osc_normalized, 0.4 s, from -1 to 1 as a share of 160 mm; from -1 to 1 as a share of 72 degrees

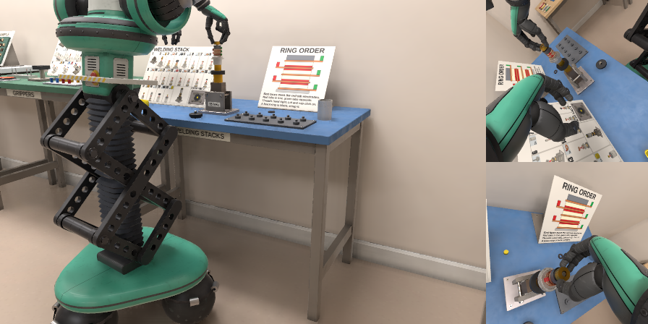R 471 -47 1043, 0 1 -100, 83 -55 -1, 19, tips 15 28 124, 23 62 124, 6 61 125, -10 43 56, -22 42 51. L 455 216 1040, 0 0 -100, 0 100 0, 36, tips 15 -21 124, 24 -73 126, 6 -72 125, -10 -40 66, -21 -39 60. Base. Camera -790 -1147 1049, 76 58 -30, 61 -79 -1

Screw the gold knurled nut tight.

[-0.010, -0.004, 0.004, 0.003, -0.007, -0.587, 0.91, -0.004, -0.027, 0.006, 0.003, 0.020, 0.003, 0.002, 0.011, 0.007, 0.000, 0.000, 0.000, 0.000, 0.000, 0.000, 0.000, 0.000, 0.000, 0.000, 0.000, 0.000, 0.25, 0.000, 0.000, 0.000, 0.000, 0.000, 0.000, 0.000, 0.000, 0.000, 0.000, 0.000, 0.000, 0.000, 0.000, 0.000, 0.000, 0.000, 0.000]
